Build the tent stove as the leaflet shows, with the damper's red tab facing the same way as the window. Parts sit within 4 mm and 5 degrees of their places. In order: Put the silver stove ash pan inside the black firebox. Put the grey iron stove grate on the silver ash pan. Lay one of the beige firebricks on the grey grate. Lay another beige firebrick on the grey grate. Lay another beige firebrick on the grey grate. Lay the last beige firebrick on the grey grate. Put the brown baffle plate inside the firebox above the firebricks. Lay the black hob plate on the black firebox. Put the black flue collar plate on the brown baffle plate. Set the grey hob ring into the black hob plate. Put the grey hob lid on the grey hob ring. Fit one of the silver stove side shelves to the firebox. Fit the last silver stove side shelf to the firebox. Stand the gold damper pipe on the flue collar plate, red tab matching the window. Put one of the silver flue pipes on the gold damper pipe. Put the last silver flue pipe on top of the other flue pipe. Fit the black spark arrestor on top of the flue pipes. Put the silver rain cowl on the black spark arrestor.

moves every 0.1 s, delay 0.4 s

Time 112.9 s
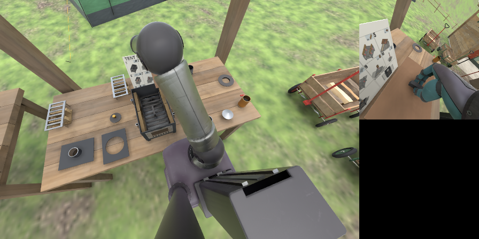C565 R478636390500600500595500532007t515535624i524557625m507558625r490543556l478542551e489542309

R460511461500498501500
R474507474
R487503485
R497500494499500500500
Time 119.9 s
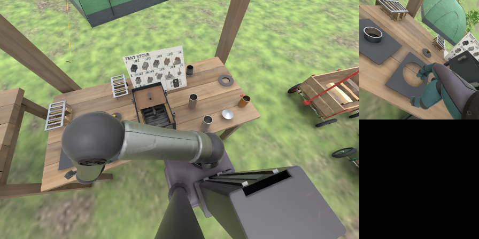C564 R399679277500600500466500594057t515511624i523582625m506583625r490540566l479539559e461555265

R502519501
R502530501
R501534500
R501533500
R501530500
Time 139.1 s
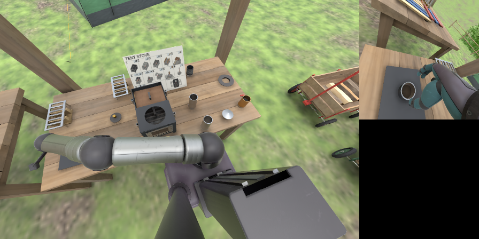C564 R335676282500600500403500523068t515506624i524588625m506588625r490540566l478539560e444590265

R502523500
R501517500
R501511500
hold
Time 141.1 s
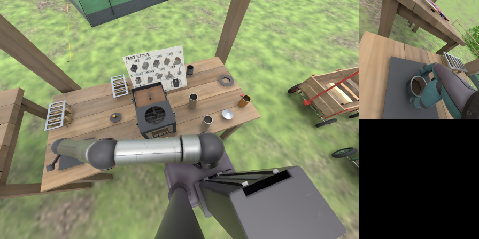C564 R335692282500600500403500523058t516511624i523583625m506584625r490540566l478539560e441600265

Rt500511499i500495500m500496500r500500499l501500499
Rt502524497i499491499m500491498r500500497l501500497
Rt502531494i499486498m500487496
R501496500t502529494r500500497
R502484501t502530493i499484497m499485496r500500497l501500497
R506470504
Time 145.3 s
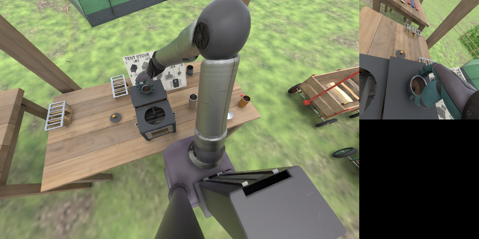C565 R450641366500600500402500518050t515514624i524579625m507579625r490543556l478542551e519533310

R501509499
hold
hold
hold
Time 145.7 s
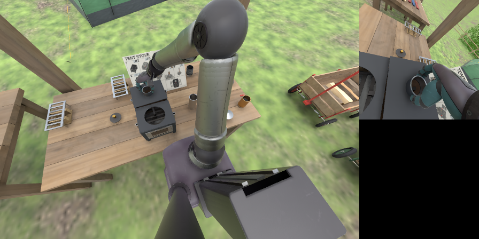C565 R450643366501600501402501518050t515514624i524579625m507579625r490543556l478542551e519534311

R501498499
R501494499
R501494499500501500500
R501494499500502500500
hold
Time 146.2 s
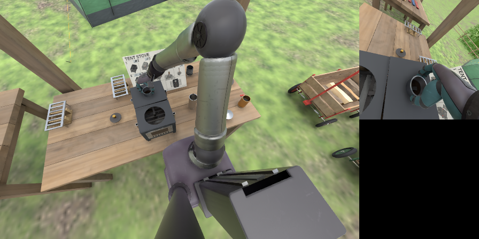C564 R450645366501600501402500518050t515514624i524579625m507579624r490543556l478542551e519534313

R501497499
R501500500
R501503500
R501503500
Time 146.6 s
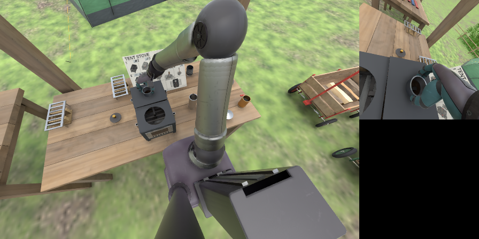C565 R450644366501600501402501519050t515514624i524579625m507579625r490543556l478542551e519534312

R501503499
hold
hold
hold
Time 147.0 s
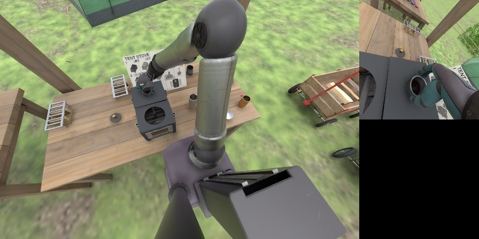C565 R450645366501600501402501520050t515514624i524579625m507579625r490543556l478542551e519534312

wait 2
R501499499t502523495i498488498m500490498
Rt501508500i499496500m500497500
Rt500499500i500501500m500501500
Rt500497500i500503500m500503500
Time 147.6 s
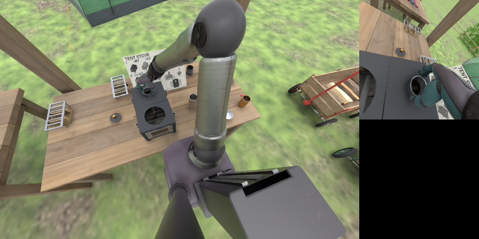C565 R450646366501600501402501520050t515514624i524579625m507579625r490543556l478542551e519535313

Rt500496500i500505500m500505500
Rt500491500i500510500m500510500r500498504l501498503
Rt500493500i500507500m500507500r500499504l500499503
Rt500496500m500503500r500498507l500499504
Rr500500504l500499502
Rt500501500l501498504
Rr500500502
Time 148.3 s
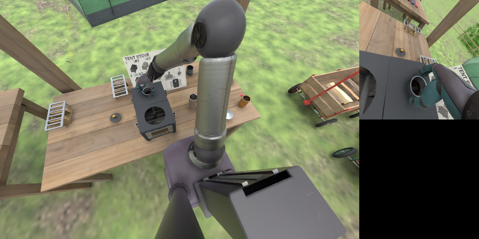C564 R450646366501600501402501520062t515508625i524585625m506585625r490543556l478542551e519535313

Rr500500502l501499503
R501497500r500500502
R501489500r500500502l500500502
R501478500
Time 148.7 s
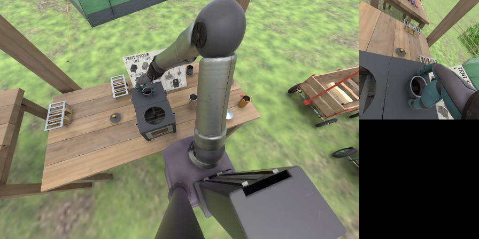C564 R450646366501600501402501520069t515504625i524589625m506588625r490541562l478540556e519535313

R501471499r500499501
R501469499
R502477499
hold
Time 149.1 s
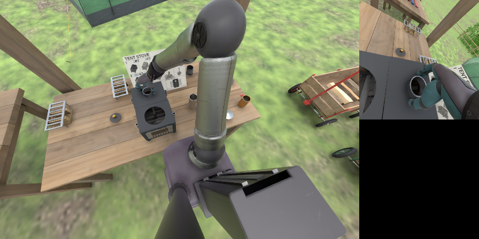C565 R450645366501600501402501520069t515505625i524589625m506588625r490541565l479539559e519534313

hold
hold
hold
B501499500
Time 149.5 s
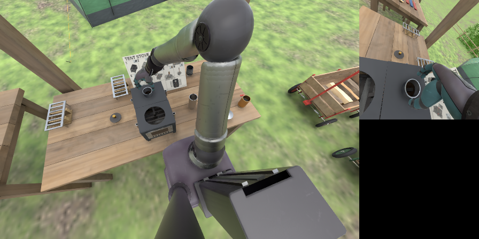C564 R450636366501600501402501519069t515505625i524589625m506588625r490540566l478539560e519532307

B504492500
B511480500
B518466500
B524455500
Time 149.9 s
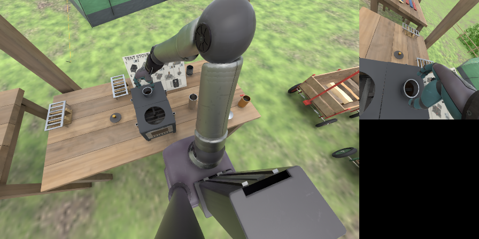C564 R450635366501600501402501520069t515505625i524589625m506588625r490540566l478539560e519531306

B526450501
B526451501
B522458500
B517469500
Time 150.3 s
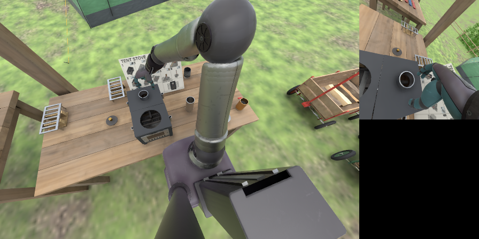C564 R450635367501600501402501520069t515505625i524589625m506588625r490540566l478539560e520531307

R499499497 B510482500
hold
hold
hold
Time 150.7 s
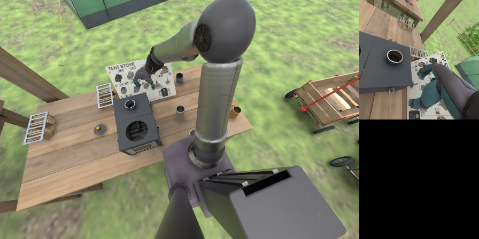C565 R450635366501600500402501520069t515505625i524589625m506588625r490540566l478539560e517531304

hold
hold
hold
hold
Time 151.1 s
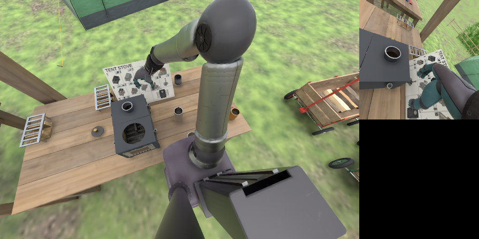C564 R450635366501600501402501519069t515505625i524589625m506588625r490540566l478539560e520531306

hold
R516505506500512500500t500510500i499490500m500495500
R532511513500524500500
R548517519500537500500t500509500i500495500m500495500
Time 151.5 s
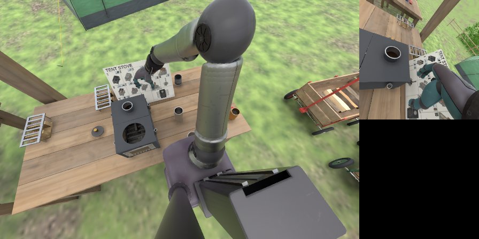C564 R450635366501600501402501520069t515505625i524589625m506588625r490540566l478539560e519531306

R556520522500543500500t500503500i500497500m500495500
R559522524500546500500t500502500m500495500
R561523525500547500500t500502500i500497500m500499500
R561523525500548499500t500512498i500493499m500495499r500500498l501501498
R561523525500548499500t500504500i500497500m500497500r500500499l501500500
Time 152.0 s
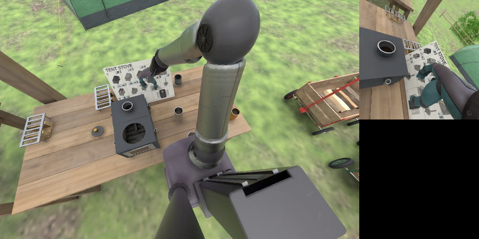C564 R457638370501600500408501539053t515514625i523580625m506583625r490540566l478539560e520530304

R561523525500548499500t500498500i500501500m500499500r500500501
R561523525500548500500l500500501
R562523525500548500500r500500501
R562522526500548499500
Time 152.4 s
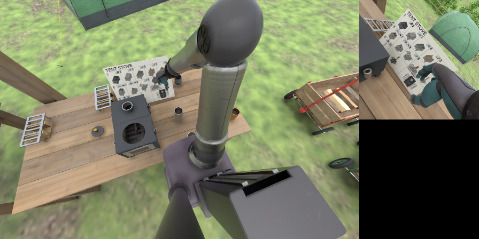C564 R476646378501600499440502580046t515518624i524577625m506580625r490540566l478539559e519530302

R562521526500548499500
R561520526500548499500
R560519527501548499500
R560520527501548498500e420590531
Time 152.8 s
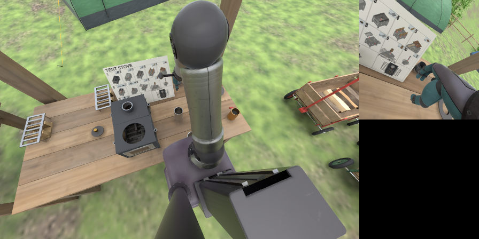C564 R495654386499600497489503599047t515516624i524578625m506578625r490540566l479539560e506533305

R560520527501548498500e436599537
R560521526501548499500e458600542
R560522525500548500500
R561523525500548500500
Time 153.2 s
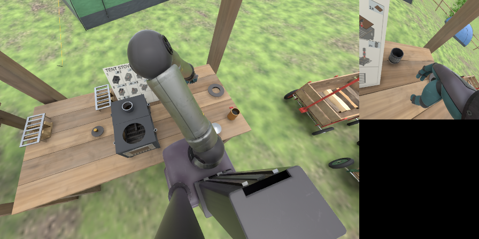C564 R517662396498600496548504588048t515516624i524578625m506578625r490540566l479539560e474556314

R562523525500548500500
R561523524500548500500
R558522522500546500500
R552520518500541500500e551545543
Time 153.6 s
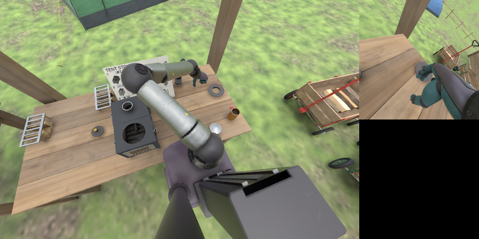C565 R534668404497600498582504557048t515516624i524578625m506578625r490540566l479539560e464579324

R536514512500528499500e539530529
Re522516515
R507502502501506500500
hold
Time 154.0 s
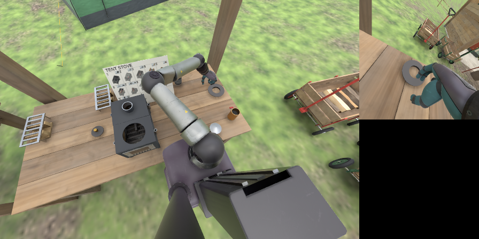C565 R553675412496600499600504507048t515516624i524578625m506578625r490540566l479539560e473601341

hold
hold
R500508500
R500518500
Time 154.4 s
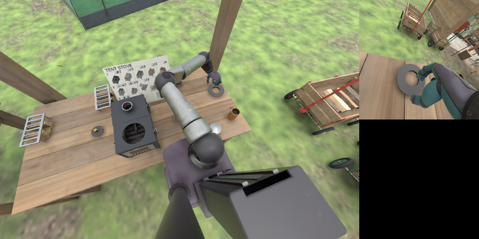C565 R561679415497600500598503483048t515516624i524578625m506578625r490540566l479539560e482608348

R500529500500499500500
R500534500
R500534499e503522501
R500530499e503521501
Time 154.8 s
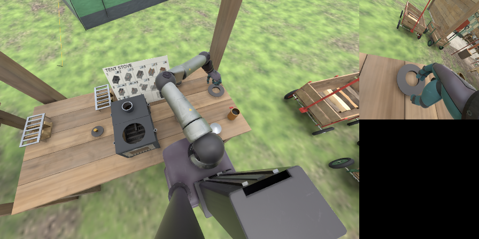C565 R562679416496600501598504482048t515516624i524578625m506578625r490540566l479539560e483608349

R500524499e502518500
R500519499
hold
R501505499
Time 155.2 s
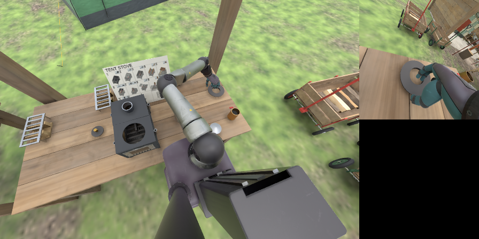C565 R561690416496600501598504483048t515516624i524578625m506578625r490540566l479539560e484614349

hold
hold
Rt500506500i500496500m500496500
hold
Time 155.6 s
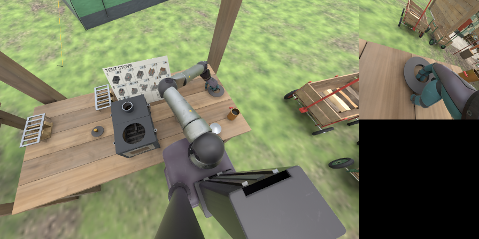C565 R561697416496600501598504483047t515516624i524578625m506578625r490540566l479539560e484619349

Ri500496500m500496500
Rt500505500i500496500m500496500
Rt500504500i500496500m500496500
Rt500504500i500501500m500496500
Rt500499499i500501500m500496500
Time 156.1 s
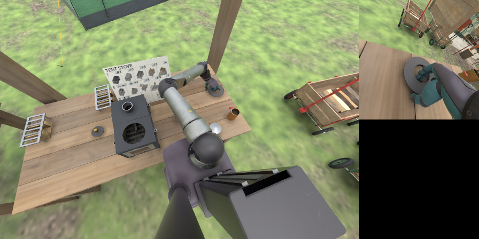C565 R562697416497600501598503483042t515519625i524576625m506575625r490540566l479539560e484619350

Rm500496500
Rt500505499i500498500m500499500
Rt501515497i500494499m500495498r500500498l500500498
Rt502524494i499489498m500491496r500500497l501500497
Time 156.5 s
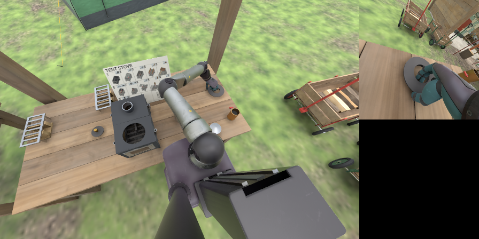C565 R562697416497600501598503483035t515523625i524575625m506571625r490540566l479539560e484619350

Rt502525493i499488498m499488496
R500500499m499486496r500500497l501501497
R500497499500500501500r500500497
R500495499500500503500l500500498
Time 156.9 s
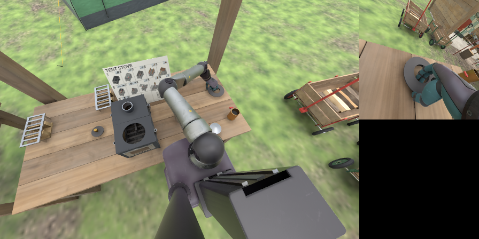C565 R562697416497600501598503483033t515524624i524575625m506570625r490540566l479539559e484619349

R501493499501500505500r500500497l500500498
R503490499502500509500
R505487499503500512500r500501497l500501498
R507484498503500516500
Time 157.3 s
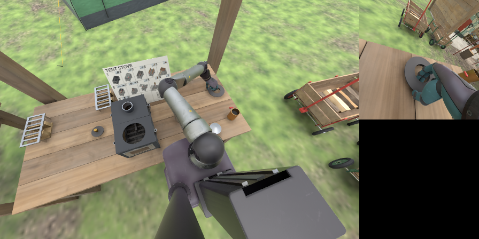C565 R562697416497600501599503483029t516527624i523571625m506570625r490540562l479540556e484619349

R508481498504500518500
R510481497504500520500r500501498l500501498
R511481497504500521500
R512482497504500521500
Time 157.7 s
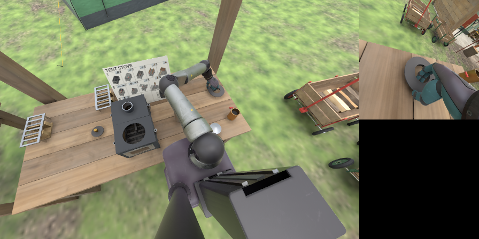C565 R562695416489599502598512483029t516527624i523571625m506570625r490540559l479540553e486614351

R513482497504500521500t501523493r499501499e540474508
R514483497504500520500
R515484497504500521500
R515484497504500521500
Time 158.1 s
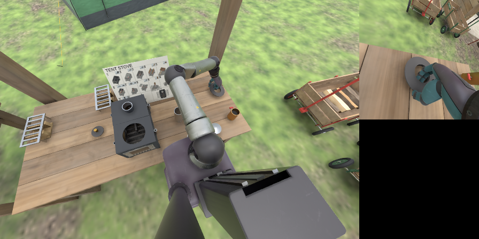C565 R564689415468595506593532484029t516527624i523571625m506570625r490541557l478541551e495602354

R516485496504500521500
R517485496504500521500
R518486496505500521500
R519487495505500521500
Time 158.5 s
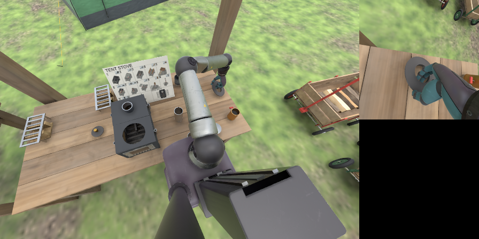C565 R567683415447585509583553486029t516527624i523571625m506570625r490542556l478542551e508593357

R519488495505500521500t500523492m500486494r500501500
R519489495504500520500
R520490495504500520500
R517486496503500517500
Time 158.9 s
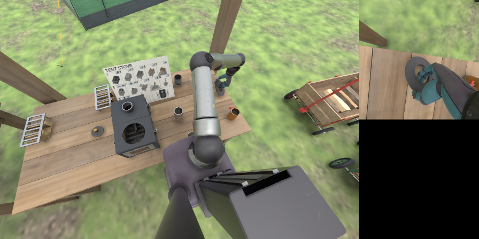C565 R571678414429569512568572488028t516527624i523571625m506570625r489542556l478542551e524589358

R511477497e525500495
R505464498502500506500e508488494
R500449499501500502500t501520493e498478494
R500440498e495472492
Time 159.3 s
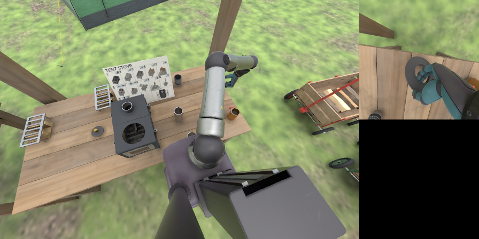C565 R577674413415551515550586491028t515527624i523571625m507570625r490543556l478542551e540589357

R500434499
R500432499
R500432499
R500438498
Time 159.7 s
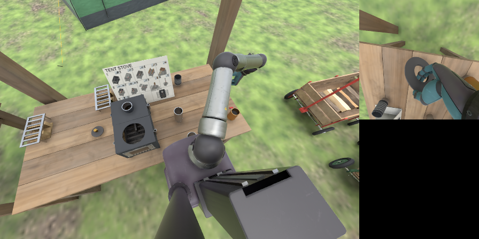C565 R579665412411542516541591493028t514529623i523572625m507571625r490543556l478542551e546587355

R500447498e500482491
R499462499t503520493m498484494
R499478499
R499489499
